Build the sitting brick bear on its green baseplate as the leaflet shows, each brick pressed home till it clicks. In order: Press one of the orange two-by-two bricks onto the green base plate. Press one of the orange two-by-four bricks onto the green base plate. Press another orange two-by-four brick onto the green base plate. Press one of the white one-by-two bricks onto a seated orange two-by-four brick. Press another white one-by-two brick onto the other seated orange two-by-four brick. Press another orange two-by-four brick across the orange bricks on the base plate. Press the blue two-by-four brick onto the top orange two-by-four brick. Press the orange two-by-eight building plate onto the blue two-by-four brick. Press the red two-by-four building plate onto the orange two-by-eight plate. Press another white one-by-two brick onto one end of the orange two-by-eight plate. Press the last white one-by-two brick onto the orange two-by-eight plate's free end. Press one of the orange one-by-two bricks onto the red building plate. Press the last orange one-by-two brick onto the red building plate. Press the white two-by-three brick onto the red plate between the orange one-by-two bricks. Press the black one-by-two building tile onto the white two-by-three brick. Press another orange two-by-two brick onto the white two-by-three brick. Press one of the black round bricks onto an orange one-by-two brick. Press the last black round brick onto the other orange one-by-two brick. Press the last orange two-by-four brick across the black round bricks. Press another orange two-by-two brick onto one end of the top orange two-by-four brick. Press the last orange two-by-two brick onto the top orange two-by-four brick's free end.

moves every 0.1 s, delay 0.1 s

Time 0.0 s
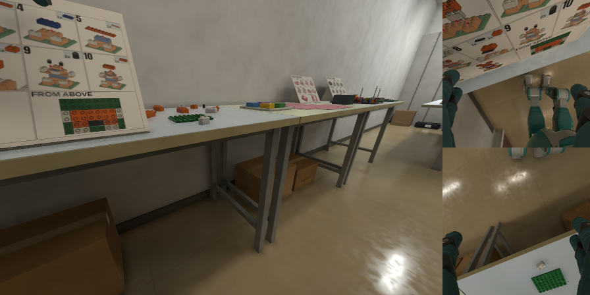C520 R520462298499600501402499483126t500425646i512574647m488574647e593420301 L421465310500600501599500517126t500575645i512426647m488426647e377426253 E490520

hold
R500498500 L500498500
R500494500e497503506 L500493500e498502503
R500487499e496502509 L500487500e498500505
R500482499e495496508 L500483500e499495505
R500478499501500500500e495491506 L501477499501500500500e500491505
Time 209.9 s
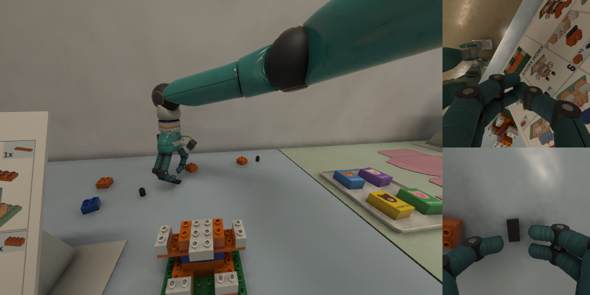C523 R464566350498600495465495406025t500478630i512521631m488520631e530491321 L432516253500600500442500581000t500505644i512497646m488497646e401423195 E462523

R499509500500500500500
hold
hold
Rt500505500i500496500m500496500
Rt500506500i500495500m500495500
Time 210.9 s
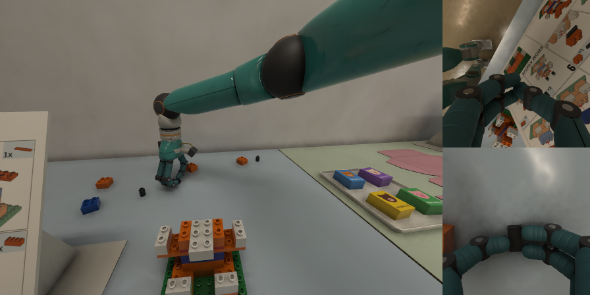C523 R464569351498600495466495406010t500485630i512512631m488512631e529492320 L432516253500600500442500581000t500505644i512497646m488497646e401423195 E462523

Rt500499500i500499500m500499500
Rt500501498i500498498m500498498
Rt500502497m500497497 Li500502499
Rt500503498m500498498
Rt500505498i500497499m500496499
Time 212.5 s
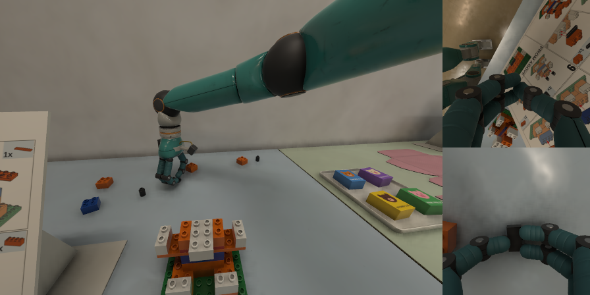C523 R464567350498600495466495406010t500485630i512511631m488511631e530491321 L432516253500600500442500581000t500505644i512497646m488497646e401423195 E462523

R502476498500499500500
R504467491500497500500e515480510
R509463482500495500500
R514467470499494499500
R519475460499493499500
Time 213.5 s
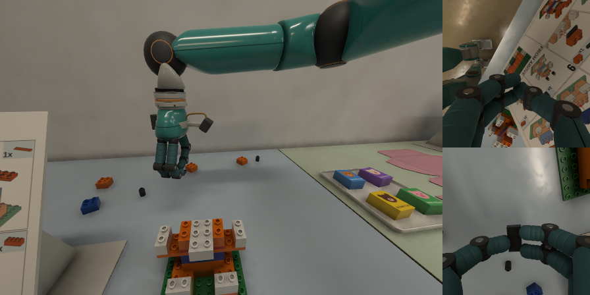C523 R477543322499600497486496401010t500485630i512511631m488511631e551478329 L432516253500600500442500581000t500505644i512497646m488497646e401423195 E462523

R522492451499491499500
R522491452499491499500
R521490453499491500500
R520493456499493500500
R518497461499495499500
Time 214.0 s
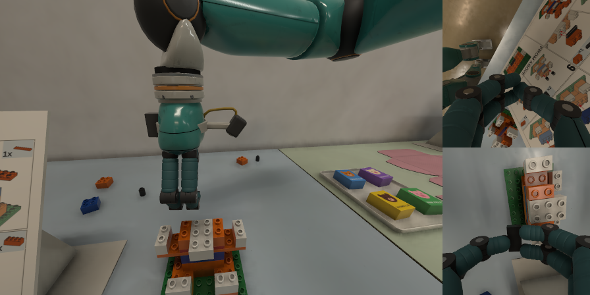C523 R490538294499600497505497400010t500485630i512511631m488511631e556476330 L432515253500600500442500581000t500505644i512497646m488497646e401423195 E462523

R512507473499497499500
R506515486500498500500
R503512494499499500500
hold
hold
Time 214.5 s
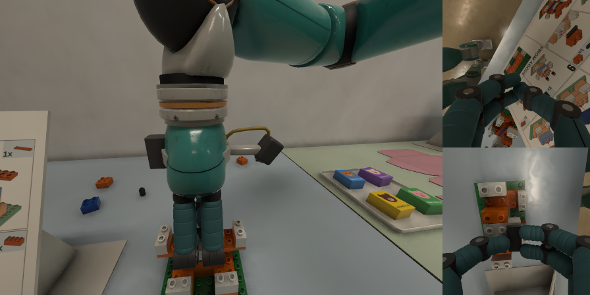C523 R494542284500600496509496400010t500485630i512511631m488511631e555479329 L432516253500600500442500581000t500505644i512497646m488497646e401423195 E462523

hold
R498503500501499500500
R496506499501498500500
R497507499
R499506500
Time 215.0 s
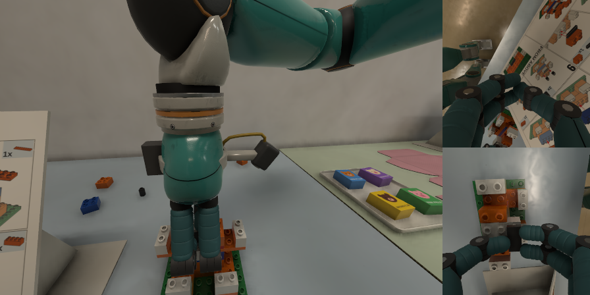C523 R493543284500600497511497401010t500485630i512511631m488511631e554481329 L432516253500600500442500581000t500505644i512497646m488497646e401423195 E462523

hold
hold
R500502500
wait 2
R500500500
hold
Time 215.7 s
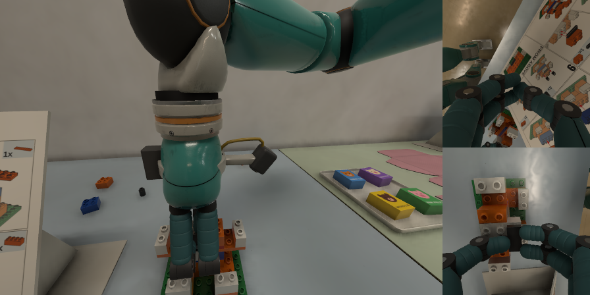C523 R493544284500600497511497401010t500485630i512511631m488511631e553481329 L432516253500600500442500581000t500505644i512497646m488497646e401423195 E462523

R501499500
R501499500500500501500
R500501500
R500503500
hold
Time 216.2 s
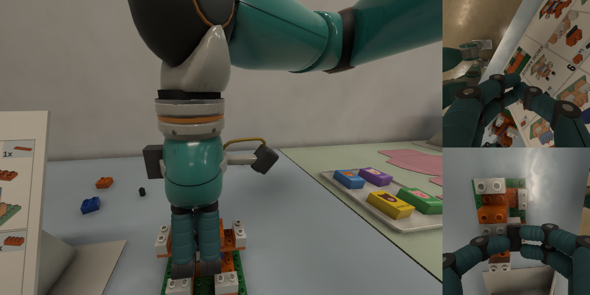C523 R493544284499600497511497401010t500485630i512511631m488511631e554481329 L432515253500600500442500581000t500505644i512497646m488497646e401423195 E462523

hold
R500500500
R500499500
hold
R499499500500501500500
R499501500
R500503500
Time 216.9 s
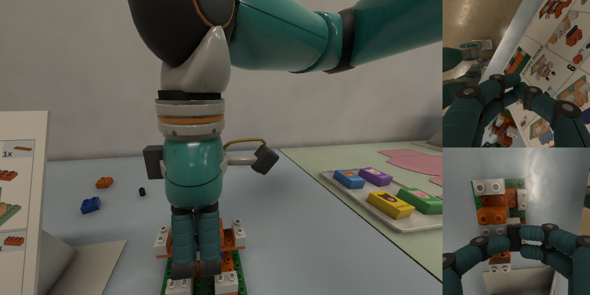C523 R493544284499600497510497401010t500485630i512511631m488511631e554481329 L432515253500600500442500581000t500505644i512497646m488497646e401423195 E462523

hold
hold
R500500500
R500499500
R500499500500498500500i500495497
R500499500499497501500
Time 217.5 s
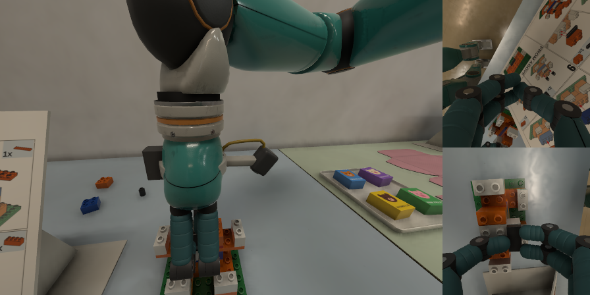C523 R493544284499600497511497401010t500485630i512511631m488511631e554481329 L432516253500600500442500581000t500505644i512497646m488497646e401423195 E462523

R500501500
R500502500
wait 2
Rt500503498i500497498m500498499
R500500500t500500501i500499500m500499500
Rt500498500i500502500m500502500
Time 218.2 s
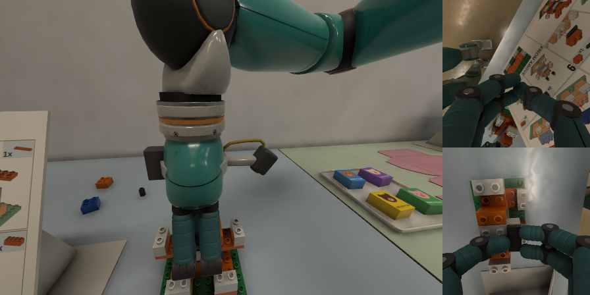C523 R493544284499600496513496401010t500485630i512511631m488511631e555481329 L432516253500600500442500581000t500505644i512497646m488497646e401423195 E462523

R499499500t500497500i500503500m500503500
R499497500500500499500t500495500i500505500m500505500
R500495500t500506500i500495500m500495500
R500497500499500499500t500508500i500495500m500495500
R500499501499500499500t500507499i500494499m500494499
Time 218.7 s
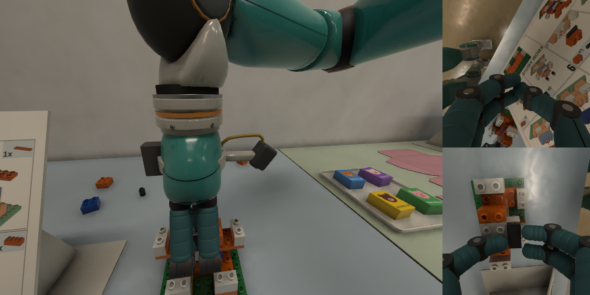C523 R493543283500600496513496401010t500485630i512512631m488512631e554480329 L432515253500600500442500581000t500505644i512497646m488497646e401423195 E462523

Rt500505499i500494499m500494499
Rt500504500i500495500m500495500
Rt500504500
Rt500502500i500499500m500499500
Rt500504497i500496498m500496498
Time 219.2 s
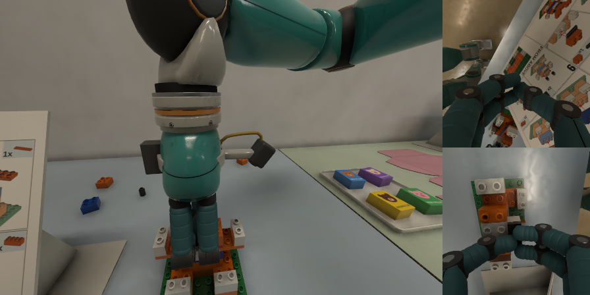C523 R493543284500600495512495401000t500493630i512505631m488505631e554480329 L432515253500600500442500581000t500505644i512497646m488497646e401423195 E462523

Rt500511492i500490494m500490494
Rt500516487i500485490m500485490
R500502500t500512491i500490493m500490493
R500505500t500504498i500497499m500497499
R501506500t500501500i500501500m500501500
R500506500t500498501i500502501m500502501
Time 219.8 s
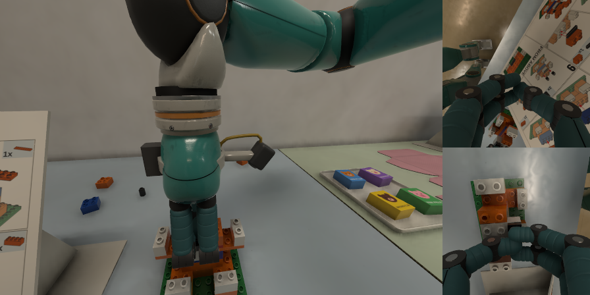C523 R493544284500600495512495401000t500496627i512501629m488501629e554481329 L432516253500600500442500581000t500505644i512497646m488497646e401423195 E462523

R500506500t500497501i500503501m500503501
R500506499t500505497i500496498m500496498
R500505500t500512492i500490494m500490494
R500505500t500515489i500487492m500487492
hold
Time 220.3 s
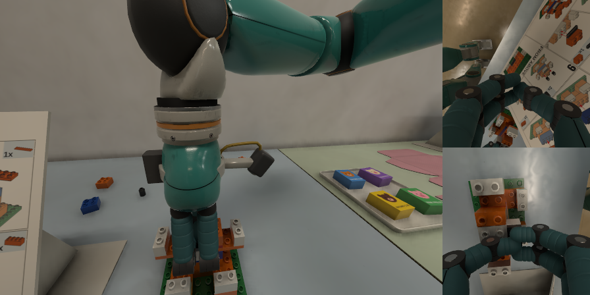C523 R493545283500600495513495401000t500498626i512501627m488501627e554482329 L432516253500600500442500581000t500505644i512497646m488497646e401423195 E462523

Rt500512492i500489494m500489494
Rt500510494i500491496m500491496
R500502502t500507496i500493497m500493497
R500501501t500508495
R500500501t500506496i500495497m500495497
R500499501t500499500i500502500m500502500
R501492501t500490502i500510502m500510502
